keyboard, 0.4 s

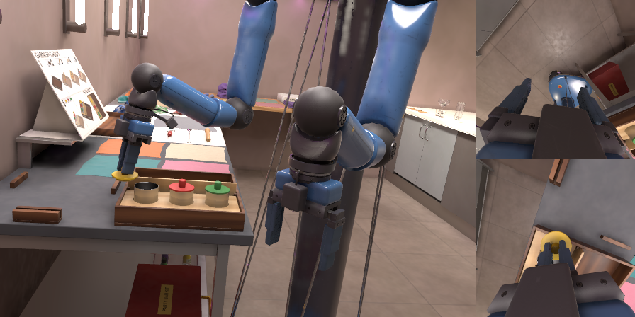R -246 312 973, -17 98 -13, -62 0 79, 16. L 129 302 606, 0 100 0, -74 0 67, 94. Base. Camera 1286, 3 26 97, 99 -10 0

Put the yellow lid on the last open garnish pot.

R> d46 f7 w5 x5
